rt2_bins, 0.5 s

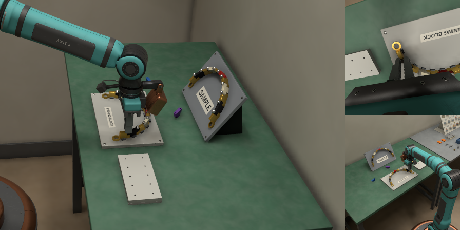R 604 6 48, 0 -1 -100, -28 96 0, 10. Camera 738 -1436 1027, 0 84 -54, 99 6 9

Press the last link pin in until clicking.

0 127 128 127 128 128 128 255
